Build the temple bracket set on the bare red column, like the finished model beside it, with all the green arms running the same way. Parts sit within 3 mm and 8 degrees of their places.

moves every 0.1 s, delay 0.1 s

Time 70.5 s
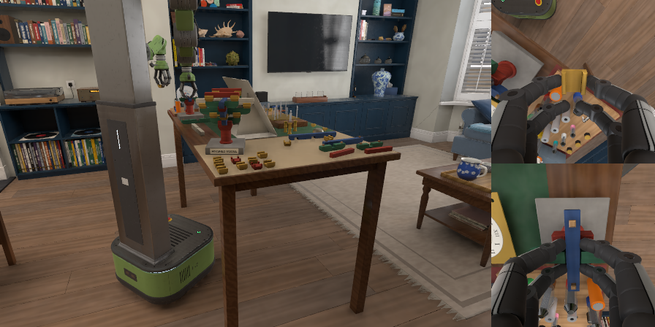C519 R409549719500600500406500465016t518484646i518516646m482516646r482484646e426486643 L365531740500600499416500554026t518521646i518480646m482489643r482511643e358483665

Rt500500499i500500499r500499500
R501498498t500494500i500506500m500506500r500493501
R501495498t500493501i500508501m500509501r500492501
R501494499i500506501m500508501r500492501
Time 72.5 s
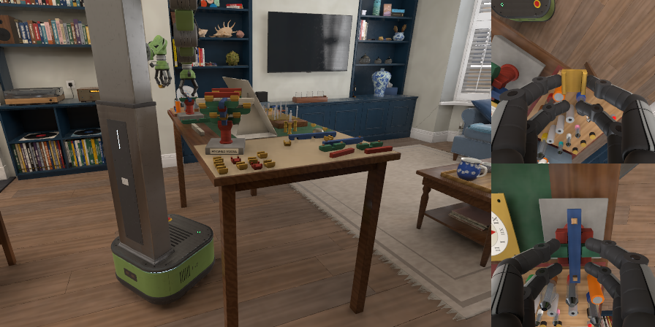C519 R411542719500600499406500466031t518477647i518523646m482523647r482477647e427485643 L367531739500600499423501564026t518521646i518480646m482489643r482511643e359483663

R534463498500507500500 L524502489501533500500
R541463498500509499500 L525502488500534500500e505504495
R545463499500510499500e510492502 L526502489500535500500e505503495
R545463500500509500500e510496505 L525503490500535499500e505501495
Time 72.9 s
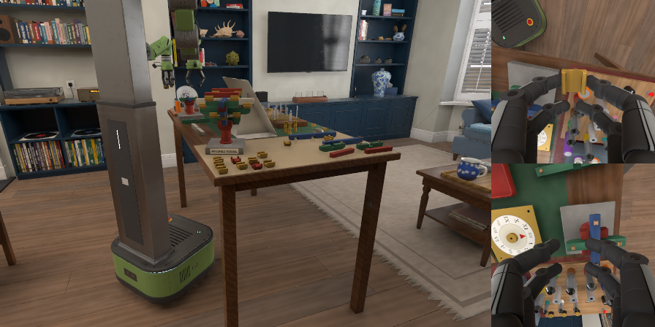C519 R426527718501600500403501477031t518477647i518523646m482523647r482477647e434481643 L377532734500600500462500592026t518521646i518480646m482489643r482511643e361484660

R545463500499509500500 L525503489500535499500e505504496
R546462500499510500500 L525503488500535500500
R546463499500510500500 L525502489500535500500
R547464498500510500500 L525503488500535499500
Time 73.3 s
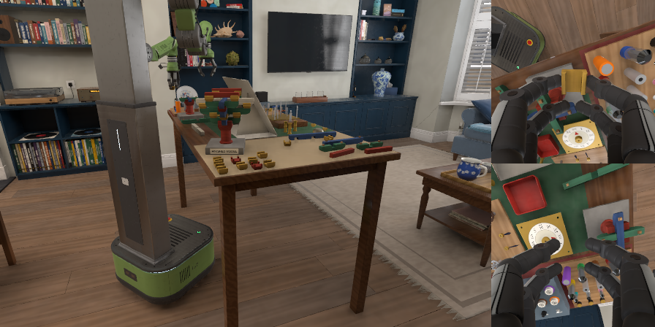C519 R446511718500600500400500491031t518477647i518523646m482523647r482477647e443473645 L388534730500600500514501599026t518521646i518480646m482489643r482511643e363484658

R546463498500510499500e513483504 L525502488501535499500e505504497
R545465498499509499500 L524504488500535500500
R541468499499508500500 L524504489500535500500
R535471499500508500500 L524504490500534499500
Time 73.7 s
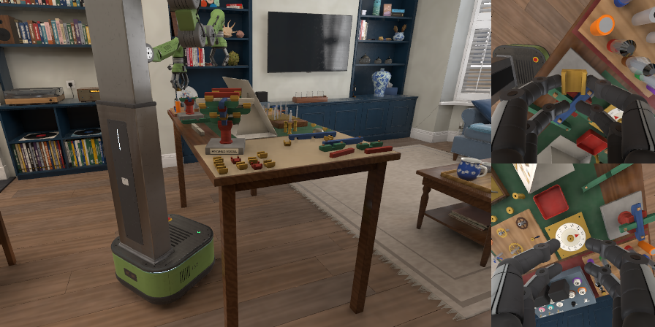C519 R465496717500600500400500506031t518477647i518523646m482523647r482477647e452460646 L398536725500600500562500578026t518521646i518480646m482489643r482511643e365485656

R526479499500506500500 L521505490500531499500
R518485498500504500500 L518505492501527500500
R509491498 L514505493500521500500
L509503495500515499500
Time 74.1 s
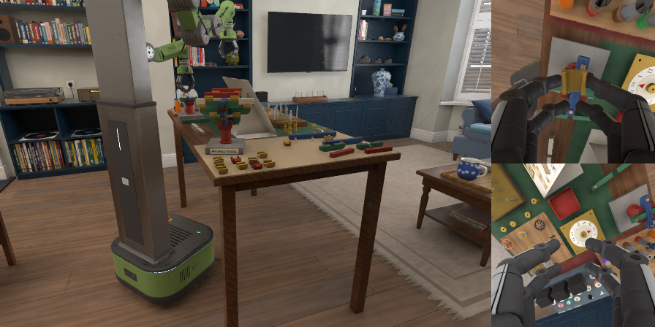C519 R475488717500600500401500513031t518477647i518523646m482523647r482477647e456454647 L406538722500600500588500547026t518521646i518480646m482489643r482511643e366484656

L505501497500508499500
L502501498500503500500
L500500499
hold
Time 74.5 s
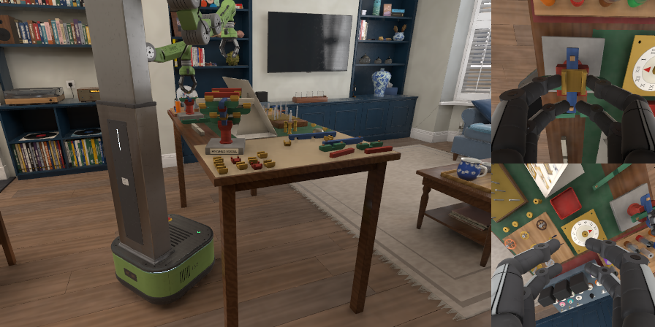C519 R476488717500600500401500514031t518477647i518523646m482523647r482477647e456453647 L409539720500600500594500533026t518521646i518480646m482489643r482511643e367484656

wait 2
R500499498
L499497499
hold
L500498498
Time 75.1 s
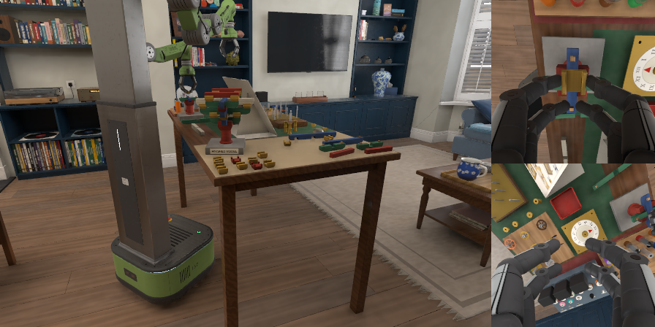C519 R476488717500600500401500514031t518477647i518523646m482523647r482477647e456453647 L409539721500600500594500534026t518521646i518480646m482489643r482511643e367484656

Li500509498
L500499499
hold
L497502504
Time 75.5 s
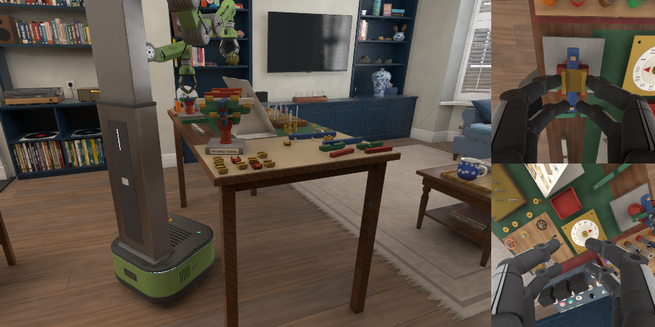C519 R476488717500600500401500514031t518477647i518523646m482523647r482477647e456453647 L409539721500600500594500534026t518521646i518479646m482489643r482511643e367484656

L495506509
L495507510
L496507508
L497507504
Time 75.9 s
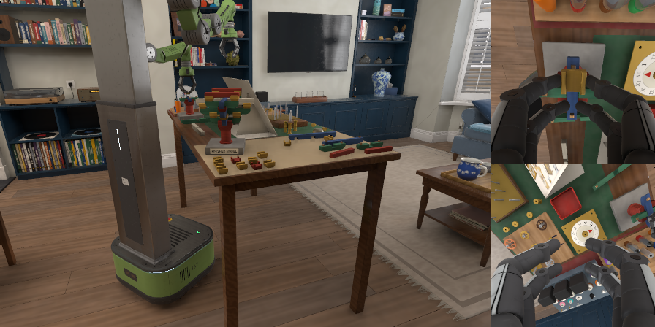C519 R476488717500600500401500514031t518477647i518523646m482523647r482477647e456453647 L408541724500600500594500534026t518521646i518479646m482489643r482511643e368485659

L498505502
L499504500501500500500
L499504499
hold
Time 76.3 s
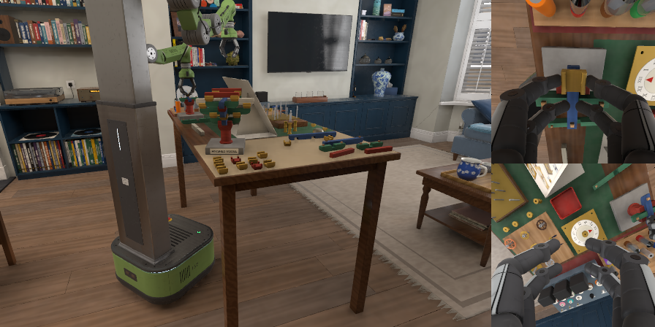C519 R476488717500600500401500514031t518477647i518523646m482523647r482477647e456453647 L407544726500600500594500534026t518521646i518479646m482489643r482511643e368486659

hold
hold
Lt500496499i500506498
Lt500499500i500501500
Lt500501500i500499500m500499500r500501500
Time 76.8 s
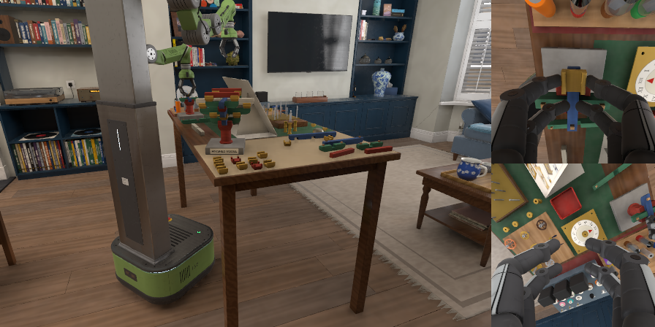C519 R476488717500600500401500514031t518477647i518523646m482523647r482477647e456453647 L407544726500600500594500534027t518521647i518479646m482489643r482511643e368486659

Lt500502500i500498500m500498500r500502500
Lt500502500i500498500m500497500r500503500
Lt500503500i500497500m500496500r500504500
Lt500507500i500493500m500488502r500512502
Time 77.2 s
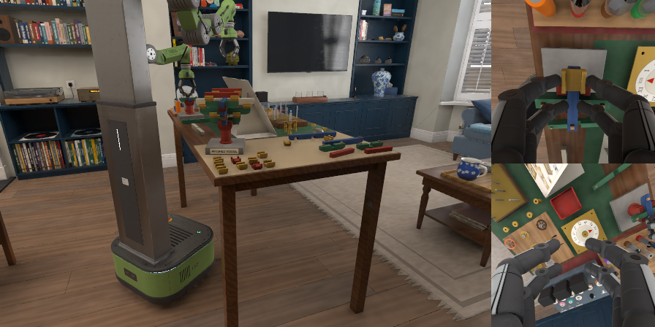C519 R476488717500600500401500514031t518477647i518523646m482523647r482477647e456453647 L407544726500600500594500534032t518524647i518477646m482486643r482514643e368486659

Lt500505500i500494500m500487503r500513503
Lm500488503r500512503
Lt500501500
Lm500496501r500504501
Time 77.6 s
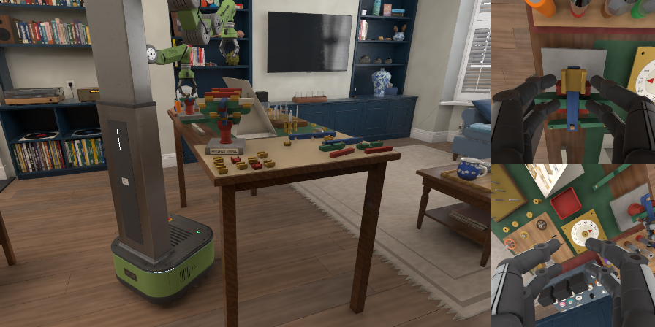C519 R476488717500600500401500514031t518477647i518523646m482523647r482477647e456453647 L407544726500600500594500534042t518529647i518471647m482473646r482527646e368486659

hold
hold
Lm500499500r500501500
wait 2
L501490499
L501479501
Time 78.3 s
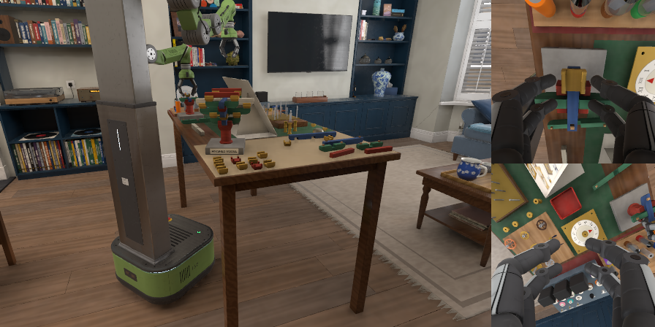C519 R476488717500600500401500514031t518477647i518523646m482523647r482477647e456453647 L407544726500600500594500534043t518529647i518471647m482471647r482529647e368486659

L503467505
L506458510
L510452517e513479525
L513450522
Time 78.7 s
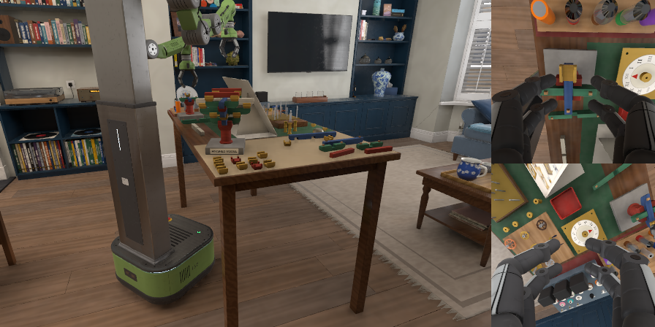C519 R476488716500600500401500514031t518477647i518523646m482523647r482477647e456453647 L410526730500600500594500534043t518529647i518471647m482471647r482529647e371478665

L514450525
L514451525
L512457521
L510464517
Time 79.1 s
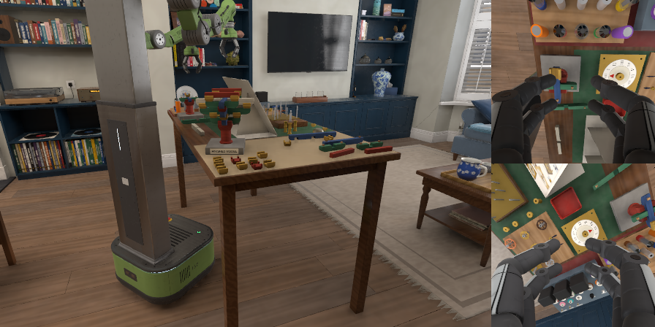C519 R476488717500600500401500514031t518477647i518523646m482523647r482477647e456453647 L416506741500600500594500534043t518529647i518471647m482471647r482529647e378464677

L507473513
L505481508
L502491503
hold
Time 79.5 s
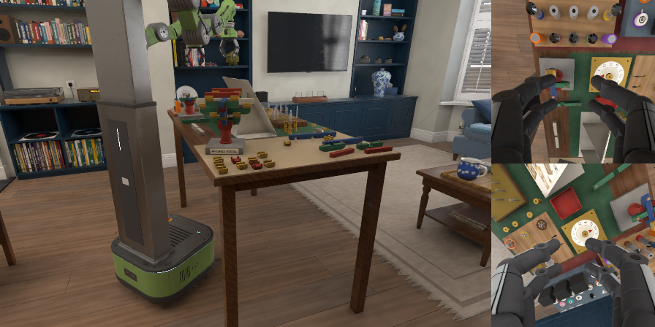C519 R476488717500600500401500514031t518477647i518523646m482523647r482477647e456453647 L419498746500600500594500534043t518529647i518471647m482471647r482529647e381457681

hold
L500499499
hold
B497497495
B492491486
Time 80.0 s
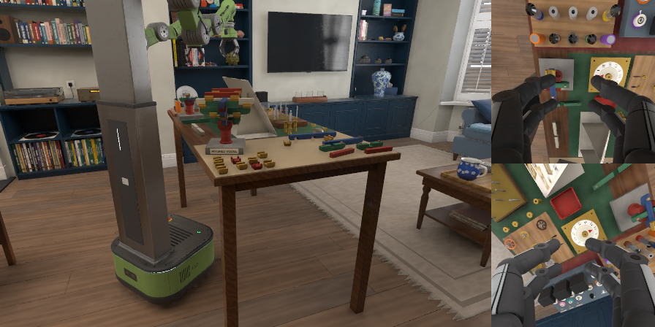C519 R476488717500600500401500514031t518477647i518523646m482523647r482477647e456453647 L419498746500600500594500534043t518529647i518471647m482471647r482529647e381458682

B487485475
R503498493 B481479465
B476473456
B470467448
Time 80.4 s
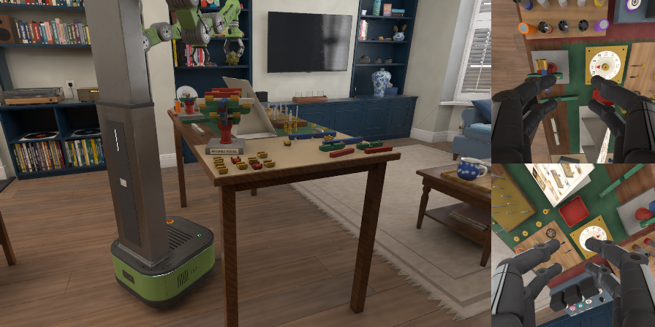C519 R488488700500600500402500522031t518477647i518523646m482523647r482477647e464453627 L433498734500600500597500525043t518529647i518471647m482471647r482529647e393458669

B466464441
B462461434
B460458428
B457455424
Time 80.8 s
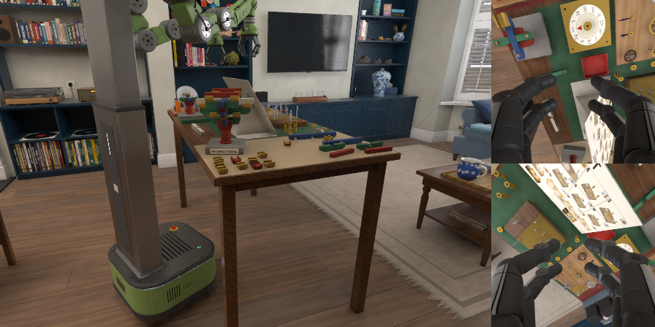C519 R511488657500600500408500540031t518477647i518523646m482523647r482477647e473453589 L463498700500600500600500507043t518529647i518471647m482471647r482529647e411458644

B455454421
B453453420
L498498496 B454453420
B454453420
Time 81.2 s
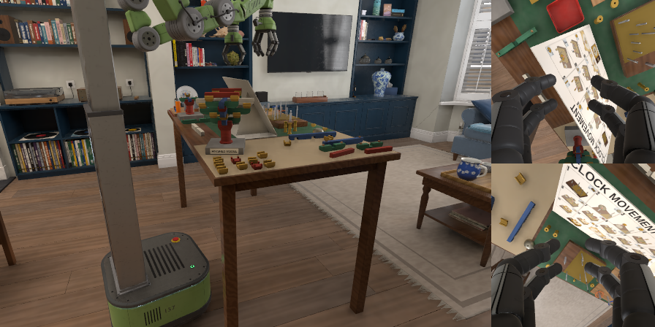C519 R527488598500600500420500560031t518477647i518523646m482523647r482477647e474453540 L491498651500600500599500483043t518529647i518471647m482471647r482529647e427458609

B456455423
B458456427
B462459432
B465463438
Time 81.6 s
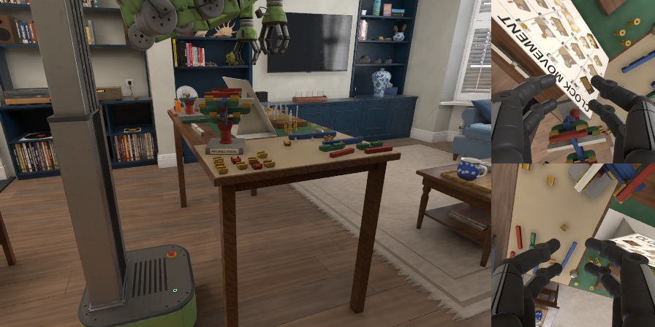C519 R528488538500600500436500577031t518477647i518523646m482523647r482477647e465453496 L505498599500600501592500461043t518529647i518471647m482471647r482529647e434458573

B469468445
B474472454
B480477463
B485483472
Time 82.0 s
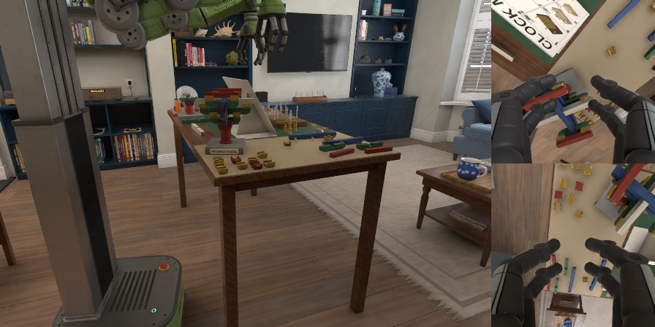C519 R521488499500600501449500586031t518477647i518523646m482523647r482477647e453453470 L508498562500600501585500447043t518529647i518471647m482471647r482529647e434458550

B491490482
B496495492
hold
hold
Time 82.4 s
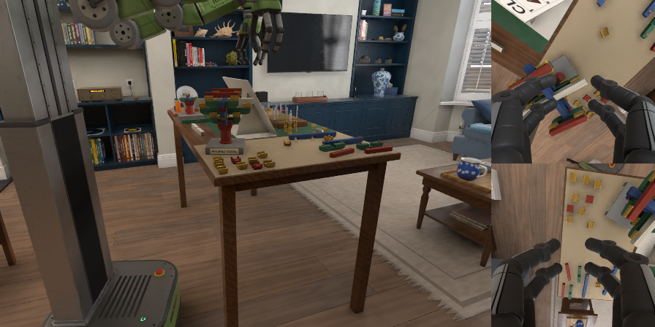C519 R518488488500600500453500588031t518477647i518523646m482523647r482477647e450453464 L508498551500600500583500444043t518529647i518471647m482471647r482529647e434458545

hold
hold
hold
hold
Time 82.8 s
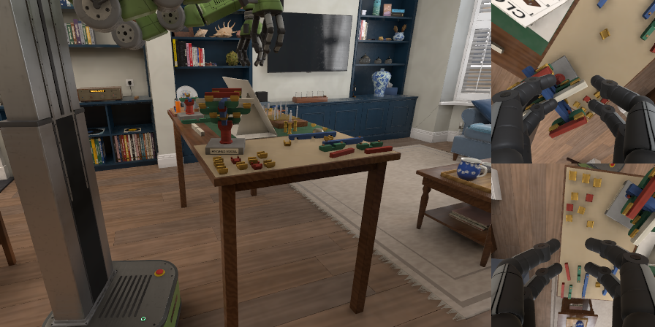C519 R519488489500600500453500588031t518477647i518523646m482523647r482477647e450453464 L508498553500600500583500444043t518529647i518471647m482471647r482529647e434458545

hold
hold
hold
R495510498t500498500i500502500m500502500r500498500
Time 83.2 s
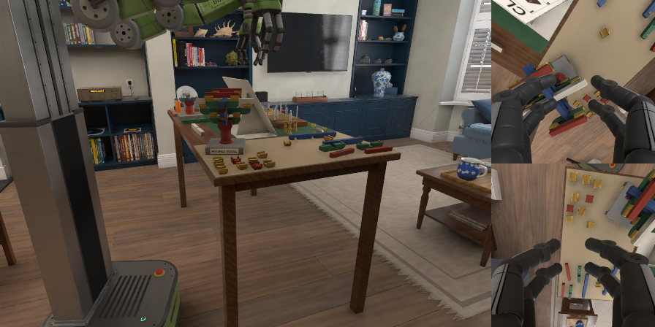C519 R518488488500600500453500588031t518477647i518523646m482523647r482477647e450453464 L508498552500600500583500444043t518529647i518471647m482471647r482529647e434458545

R490521495500501500500t500495500i500505500m500505500r500495500
R485533491500502500500e487526493
R482540488500502500500i500504500m500504500e482527490
R480547488500502500500e478529489
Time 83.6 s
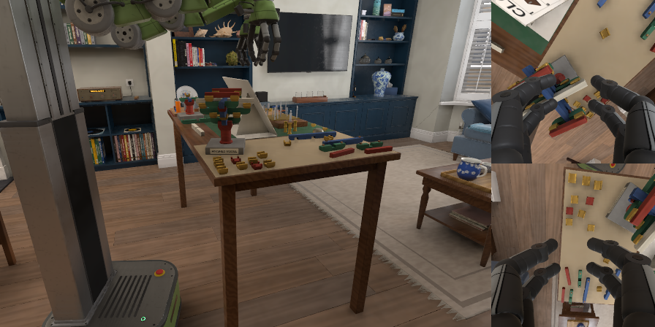C519 R514499487500600500454500589039t518472647i518527646m482527647r482473647e444463461 L508498552500600500583500444043t518529647i518471647m482471647r482529647e434458545

R480550488500503500500e476529489
R481550488500503500500
R481550489500502500500
R480551489500502500500
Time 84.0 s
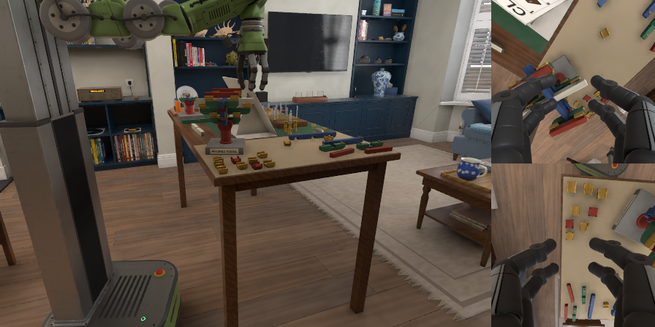C519 R506520482500600500458500591041t518472647i518528646m482528647r482472647e433478457 L508498552500600500583500444043t518529647i518471647m482471647r482529647e434458545

R479550488500503500500
R479550488500503500500
R480550489500502500500
R480550489500502500500
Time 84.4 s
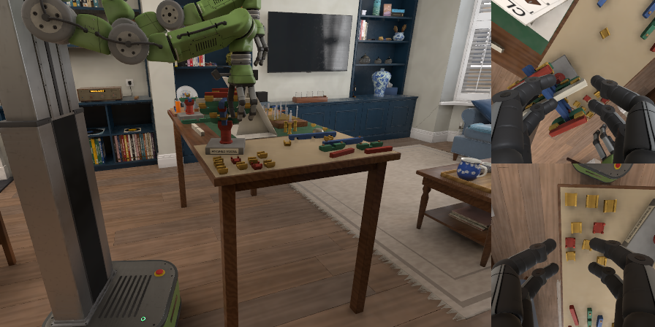C519 R497543478500600500461500592041t518472647i518529646m482528647r482472647e423491453 L508498552500600500583500444043t518529647i518471647m482471647r482529647e434458545

R481548489500503500500
R483542490
R486534492500502499500
R490525494
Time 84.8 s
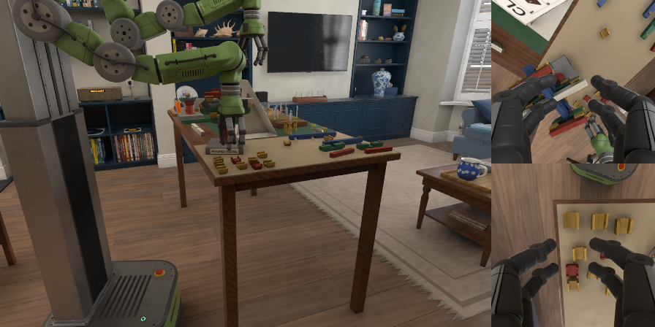C519 R490562474499600500464500593041t518472647i518529646m482528647r482472647e415500450 L508498552500600500583500444043t518529647i518471647m482471647r482529647e434458545

R492517496
R495508497
hold
hold
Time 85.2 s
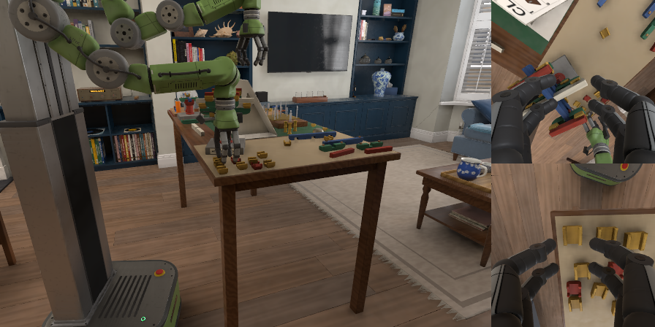C519 R487569472500600500465500594041t518472647i518529646m482528647r482472647e413501449 L508498552500600500583500444043t518529647i518471647m482471647r482529647e434458545

hold
hold
R500507499
R500515498
R500517498
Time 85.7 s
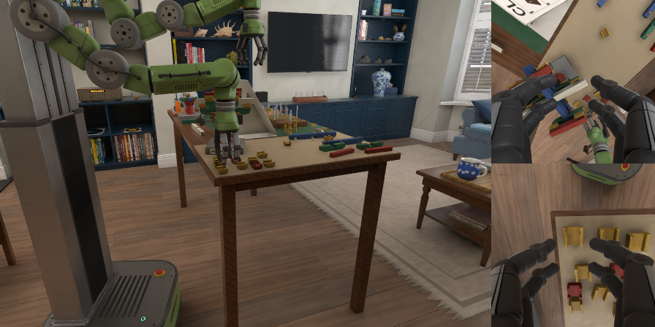C519 R487572472500600500465500594041t518472647i518529646m482528647r482472647e414502449 L508498552500600500583500444043t518529647i518471647m482471647r482529647e434458545

R500515499
R500512499501500500500
R499509499
R499504500500500500500
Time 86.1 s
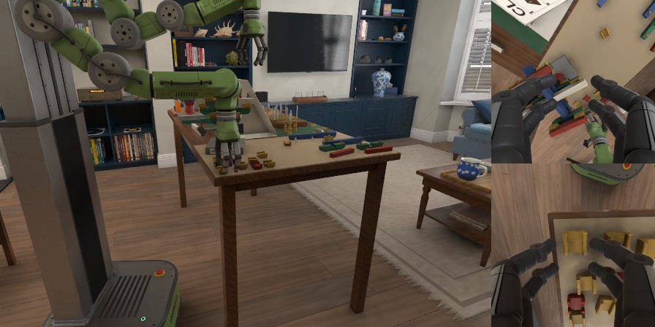C519 R488578472500600500465499594041t518472647i518528646m482528647r482472647e415503449 L508498552500600500583500444043t518529647i518471647m482471647r482529647e434458545

hold
hold
Rt500503500i500498500m500497500r500503500
Rt500505500i500495500m500494500r500506500
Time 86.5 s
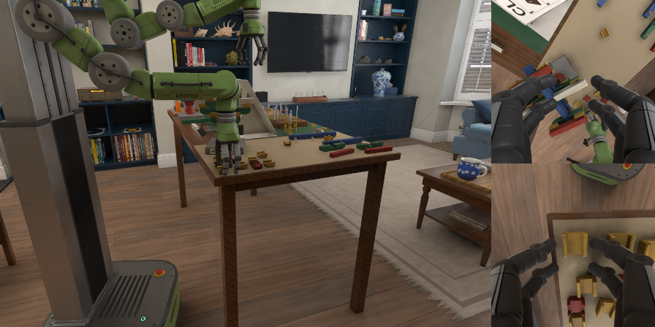C519 R488578472500600500465500594040t518472647i518528646m482528647r482472647e415503449 L508498552500600500583500444043t518529647i518471647m482471647r482529647e434458545

Rt500505500
Rt500505500i500496500m500494500r500506500
Rt500505500i500496500m500495500r500504500
Ri500496500r500503500
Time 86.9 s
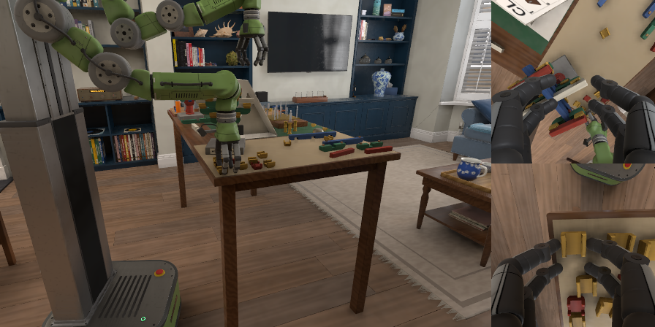C519 R488578472500600500465500594029t518478647i518523646m482521647r482479647e415503449 L508498552500600500583500444043t518529647i518471647m482471647r482529647e434458545

Rt500503499i500495499m500495498r500505498
Rt500506498i500490497m500491497r500510497
hold
Rt500507498i500490497m500493498r500507498
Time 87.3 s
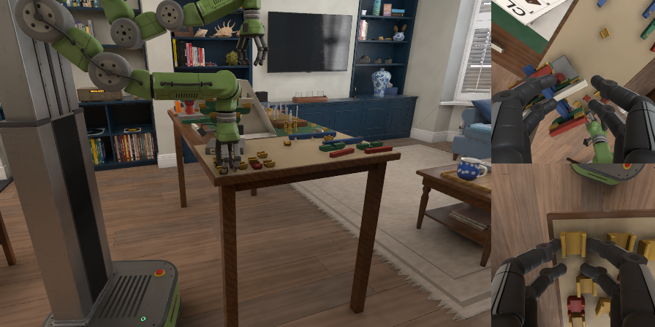C519 R488578472500600500465500594026t518480647i518522646m482514645r482487645e415503449 L508498552500600500583500444043t518529647i518471647m482471647r482529647e434458545

hold
Rt500506498i500492498m500499500r500501500
Rt500505499i500494499m500502501r500498501
R499498499t500503499i500496499m500505502r500495502 L499500498t500499500i500501500m500501500r500499500
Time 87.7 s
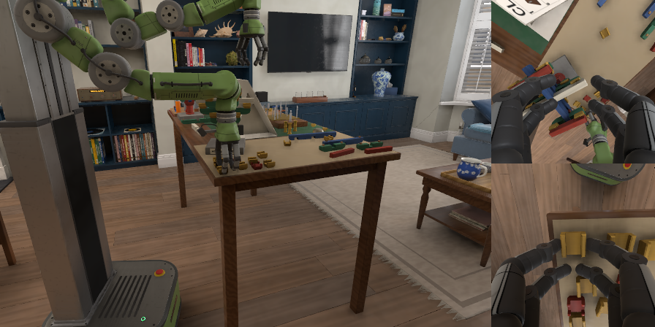C519 R488578472500600500465500594026t518480646i518522646m482511644r482490644e415503449 L508498552500600500583500444043t518529647i518471647m482471647r482529647e434458545

R500490499i500497500m500505502r500495502 L501507491500502500500
R502480498t500502499m500505501r500495501 L503516481500505500500
R507469495500501500500m500503501r500497501 L506525471500508500500
R513460492500503500500t500501500i500497499 L508531463500509500500
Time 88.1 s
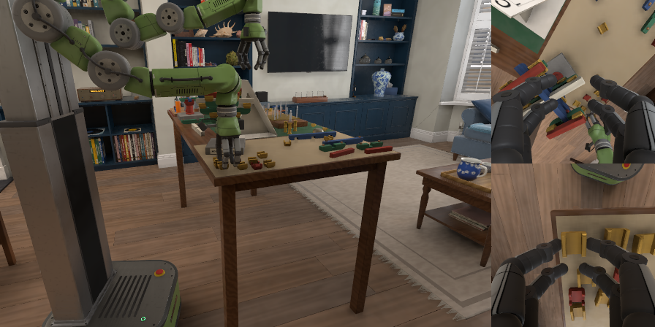C519 R489570471500600500466500594027t518480646i518523647m482516646r482484646e415502449 L509505545500600500579500438041t518529647i518471647m482472647r482528647e435462542

R519453489500504500500t500502500i500495499m500499500r500501500 L509535459500510499500
R523450487500504501500t500503499i500494498m500498499r500502499 L510537458500511499500
R524449487500504501500t500504499 L509539458500511499500
R524449488500504500500i500496499m500499500r500501500 L508540458500511499500
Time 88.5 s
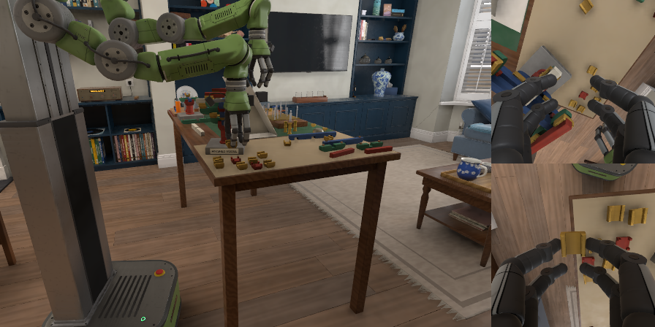C519 R499549465500600501471499596027t518479647i518522647m482515645r482485645e423494449 L513521527500600501568501426041t518528647i518472647m482472647r482528647e437471534

R524449487499504500500t500503499 L505540458499511499500
R524449487499504501500m500501500r500499500 L501539458499510499500
R524450487500504501500m500501500r500499500 L496540459500510499500
R524450487500505500500i500497499 L492540460500509499500
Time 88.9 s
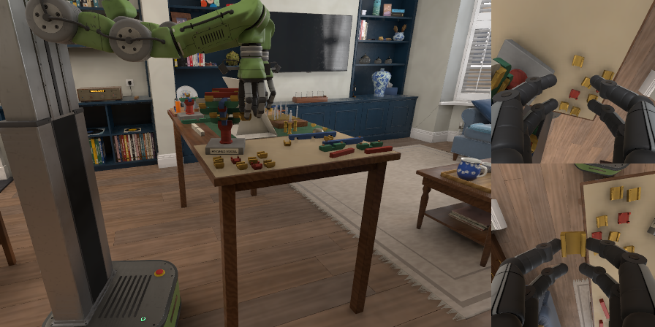C519 R509527459499600501477499597027t518480647i518522647m482516646r482485645e435482448 L514539509500600501555501417041t518528647i518472647m482472647r482528647e439478527

R525449486499505500500 L486540460499508499500
R524450487499504500500i500496499 L481538461499507499500
R524450487500504500500t500503499i500494498m500499500r500501500 L476536462499506499500
R523451488500504499500t500504499m500498500 L473534464499506500500
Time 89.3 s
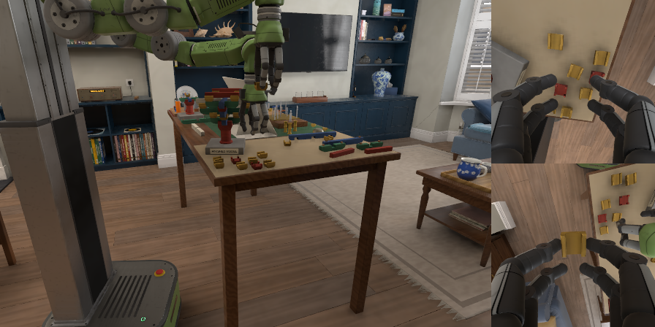C519 R520506453499600500484500599027t518480647i518523647m482516646r482484646e447465446 L506556492500600501546501411041t518528647i518472647m482472647r482528647e434486520

R520456489500504499500 L474530469499505500500
R516464491500503500500r500501500 L478525474500504499500
R512473494500502500500i500495499e514470497 L483518482e495507495
R508481496500502499500t500503499i500496499m500501500r500499500 L488512488499501500500e497503495
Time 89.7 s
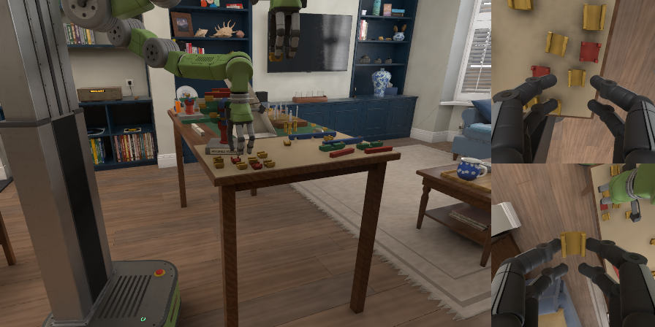C519 R528490448499600501488499599027t518480647i518522646m482514646r482485645e455450445 L496567480500600501541501409041t518528647i518472647m482472647r482528647e429491516

R503490499m500502500 L494505494499501500500e500501498
Rt500502500i500497500r500498501 Le501500499
Rm500502501
R498498501i500496499m500501500
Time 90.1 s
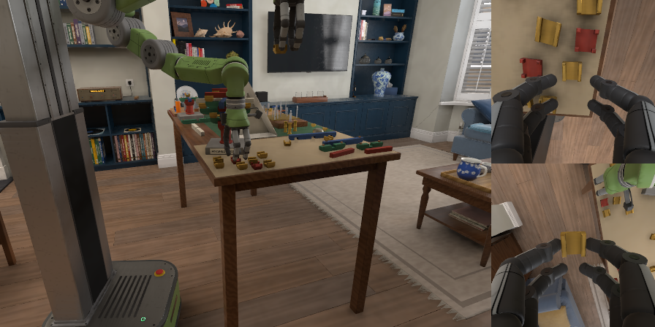C519 R529488448500600501490499599027t518479647i518523647m482516646r482484646e455448444 L495569479500600500540500408041t518528647i518472647m482472647r482528647e428491516

hold
Ri500496499
Ri500497499m500501500
R498499502t500502499i500498499r500499500 L499499501
hold
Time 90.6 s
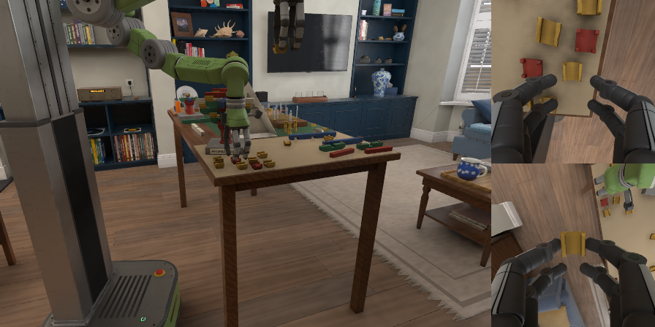C519 R529488448500600501489499599027t518479647i518522647m482517646r482483646e455448444 L495569479500600500540500408041t518528647i518472647m482472647r482528647e428491516

hold
hold
Rt500503499i500495499m500498500r500502499 L498507502
Rt500504499i500494499r500503499 L498515502
